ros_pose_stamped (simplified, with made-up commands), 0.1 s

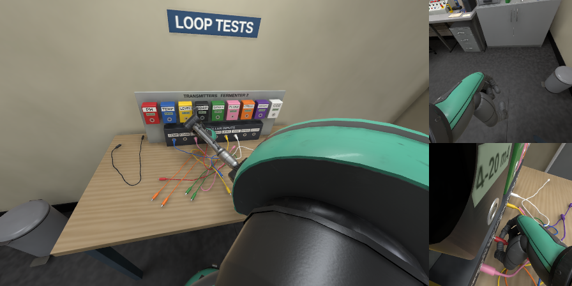R 502 -563 37, 39 -17 -90, -64 -76 -13, 0, tips 17 35 106, 19 56 108, 6 45 62, -10 43 56, -22 42 50. L 422 420 175, 37 -26 -89, -25 -95 18, 9, tips 17 -30 107, 18 -65 107, 7 -43 74, -10 -40 66, -21 -39 59. Base. Head -52 37. Camera 87 -68 558, 45 -63 -64, -78 -62 6
right_pose: {position: {x: 0.5019, y: -0.5634, z: 0.0374}, orientation: {x: 0.911, y: -0.348, z: 0.219, w: 0.010}}
right_gripper: {position: 0.0003}
right_thumb: {thumb_x: 0.0171, thumb_y: 0.0352, thumb_z: 0.1058}
right_index: {index_x: 0.0185, index_y: 0.0563, index_z: 0.1082}
right_middle: {middle_x: 0.0064, middle_y: 0.0448, middle_z: 0.0622}
right_ring: {ring_x: -0.0104, ring_y: 0.0429, ring_z: 0.0557}
right_little: {little_x: -0.0220, little_y: 0.0422, little_z: 0.0504}
left_pose: {position: {x: 0.4215, y: 0.4201, z: 0.1747}, orientation: {x: 0.966, y: -0.106, z: 0.204, w: 0.114}}
left_gripper: {position: 0.0094}
left_thumb: {thumb_x: 0.0173, thumb_y: -0.0296, thumb_z: 0.1067}
left_index: {index_x: 0.0175, index_y: -0.0648, index_z: 0.1075}
left_middle: {middle_x: 0.0066, middle_y: -0.0431, middle_z: 0.0736}
left_ring: {ring_x: -0.0096, ring_y: -0.0405, ring_z: 0.0657}
left_little: {little_x: -0.0212, little_y: -0.0386, little_z: 0.0593}
base: {forward: 0.0000, left: 0.0000, turn_left: 0.000}
head: {pan: -0.900, tilt: 0.644}

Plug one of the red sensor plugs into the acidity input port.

right_pose: {position: {x: 0.5046, y: -0.5655, z: 0.0389}, orientation: {x: 0.907, y: -0.345, z: 0.243, w: 0.017}}
right_gripper: {position: 0.0000}
right_thumb: {thumb_x: 0.0209, thumb_y: 0.0521, thumb_z: 0.0959}
right_index: {index_x: 0.0224, index_y: 0.0403, index_z: 0.0973}
right_middle: {middle_x: 0.0065, middle_y: 0.0441, middle_z: 0.0628}
right_ring: {ring_x: -0.0105, ring_y: 0.0426, ring_z: 0.0559}
right_little: {little_x: -0.0213, little_y: 0.0414, little_z: 0.0506}
left_pose: {position: {x: 0.4217, y: 0.4198, z: 0.1747}, orientation: {x: 0.966, y: -0.106, z: 0.204, w: 0.114}}
left_gripper: {position: 0.0097}
left_thumb: {thumb_x: 0.0172, thumb_y: -0.0295, thumb_z: 0.1067}
left_index: {index_x: 0.0175, index_y: -0.0647, index_z: 0.1077}
left_middle: {middle_x: 0.0066, middle_y: -0.0438, middle_z: 0.0729}
left_ring: {ring_x: -0.0096, ring_y: -0.0405, ring_z: 0.0656}
left_little: {little_x: -0.0206, little_y: -0.0388, little_z: 0.0585}
base: {forward: 0.0000, left: -0.0001, turn_left: 0.000}
head: {pan: -0.899, tilt: 0.644}
